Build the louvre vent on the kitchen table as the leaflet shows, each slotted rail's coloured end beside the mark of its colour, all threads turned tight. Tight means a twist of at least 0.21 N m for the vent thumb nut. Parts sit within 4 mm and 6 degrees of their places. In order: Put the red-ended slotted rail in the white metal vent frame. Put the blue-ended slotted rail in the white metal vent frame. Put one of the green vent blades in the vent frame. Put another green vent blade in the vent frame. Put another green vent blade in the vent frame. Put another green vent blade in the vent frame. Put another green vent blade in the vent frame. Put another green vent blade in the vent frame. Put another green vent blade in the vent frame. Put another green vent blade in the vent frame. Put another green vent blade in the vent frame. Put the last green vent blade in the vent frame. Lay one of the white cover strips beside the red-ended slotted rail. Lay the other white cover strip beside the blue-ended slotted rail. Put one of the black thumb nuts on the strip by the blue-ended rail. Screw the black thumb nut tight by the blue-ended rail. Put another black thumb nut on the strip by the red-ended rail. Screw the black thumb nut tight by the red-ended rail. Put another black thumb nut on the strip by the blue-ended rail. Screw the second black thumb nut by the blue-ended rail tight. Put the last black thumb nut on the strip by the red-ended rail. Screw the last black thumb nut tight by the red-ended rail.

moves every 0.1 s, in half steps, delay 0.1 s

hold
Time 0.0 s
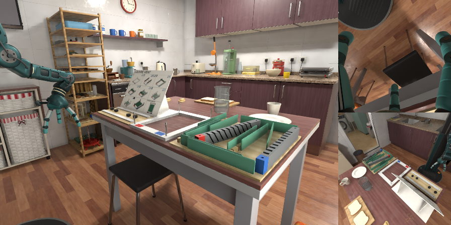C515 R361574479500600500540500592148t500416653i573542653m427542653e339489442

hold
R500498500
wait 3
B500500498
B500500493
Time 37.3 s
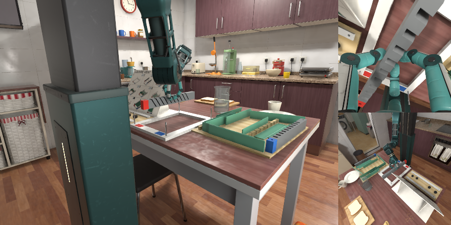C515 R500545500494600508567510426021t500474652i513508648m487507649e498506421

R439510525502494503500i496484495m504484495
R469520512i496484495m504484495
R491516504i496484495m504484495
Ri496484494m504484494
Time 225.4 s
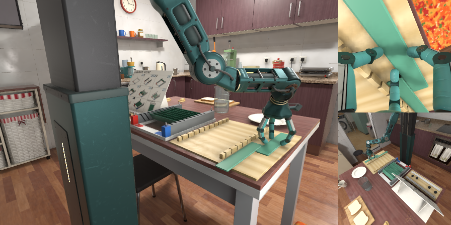C515 R599572418500600500469500405048t500469651i529517651m472516651e529503394

Rt500501502m501499502
Rm502499502
R500502500t500504500m504498500
Rt500505500m505497500
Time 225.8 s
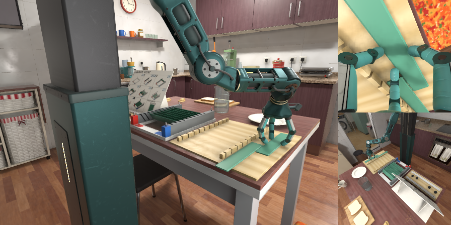C515 R599572418500600500469500405048t500470653i531518652m473516653e529503394

Rt500505500
Rt500505500m505497500
Rt500506500m505497500
Rt500506500m505497500
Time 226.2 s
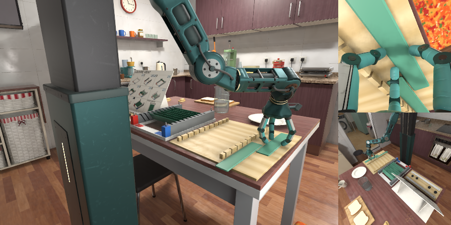C515 R599572419500600500469500405044t500474653i532519653m476514653e529503394

Rt500506500m505497500
Rt500507499m506497499
Rt500507499m506497499
Rt500508499m506497499
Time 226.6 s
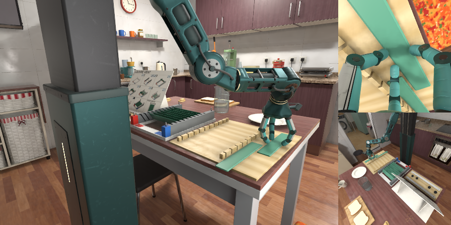C515 R599572419500600500469500405038t500479653i533519653m481511653e529503394

Rt500507499i499500500m505497500
Rt500507499m505497500
Rt500508499m505497500
Rt500508499i499499500m506497499
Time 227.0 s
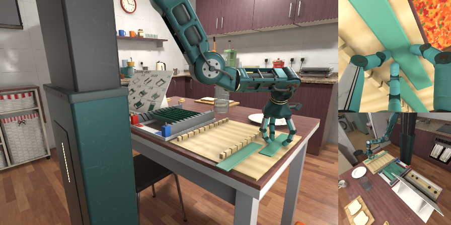C515 R599572419500600500469501405032t500484654i535520653m485508653e529503394

Rt500508499m506496499
Rt500508498m506496499
Rt500508498i499499499m506497499
Rm506497499
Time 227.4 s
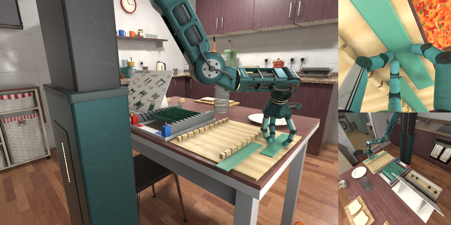C515 R599572419501600500469501405026t500489654i537521653m490506653e529503394

Rt500504498i496498499m503498498
Rt500506497i491495499m506496496
Rt500509495i486492497m510494493
Rt500510495i485491497m511494493
hold
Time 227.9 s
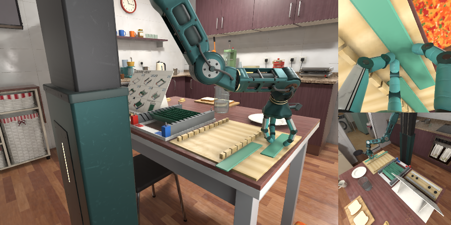C515 R599572419500600500469500405023t500492653i538522653m493504652e529503394

hold
R500496500
R500488500
R500480500
R500478500t500507496i487493497m508495495
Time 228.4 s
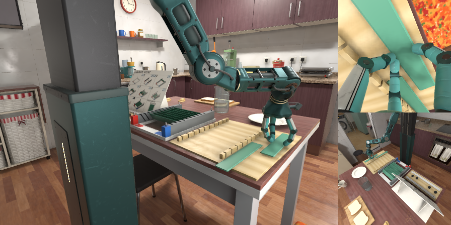C515 R599571419500600500469500405022t500493652i538522653m493504652e528504394

R499484498t500506497i489494498m507496496
hold
hold
hold
